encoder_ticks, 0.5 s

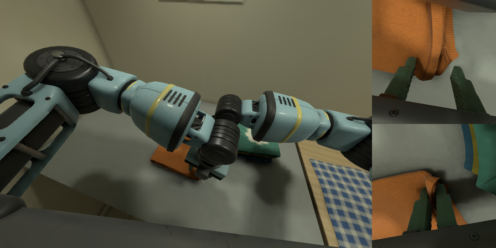R joints 112 27 -92 104 82 -74 -83, 482 -39 822, 4 22 -97, -33 -92 -22, 8. L joints 128 3 -105 111 91 -82 86, 367 -21 840, 7 13 -99, -34 -93 -15, 48. Torso joints 363. Base. Head 6 49. Camera 207 8 1261, 66 7 -75, 10 -99 0
3319,2357,1007,3233,2981,1209,1099,8,3510,2088,849,3305,3083,1120,3026,48,363,0,0,2048,2113,2603

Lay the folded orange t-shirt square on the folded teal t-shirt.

3319,2356,1006,3231,2980,1209,1099,7,3497,2092,835,3295,3077,1120,3011,40,363,0,0,2048,2114,2603
